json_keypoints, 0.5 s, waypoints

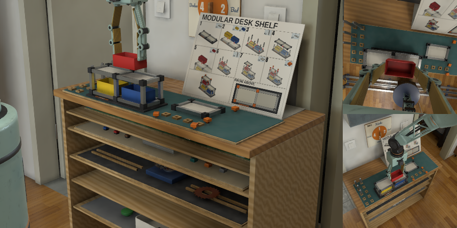R 730 233 185, 0 -2 -100, 0 -100 2, 107. Camera -450 -1080 558, 69 65 -32, 69 -73 -1
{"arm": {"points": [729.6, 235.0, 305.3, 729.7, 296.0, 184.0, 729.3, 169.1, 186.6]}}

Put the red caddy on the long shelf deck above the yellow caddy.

{"arm": {"points": [736.2, 327.1, 293.1, 735.5, 388.7, 173.4, 736.2, 266.6, 172.9]}}
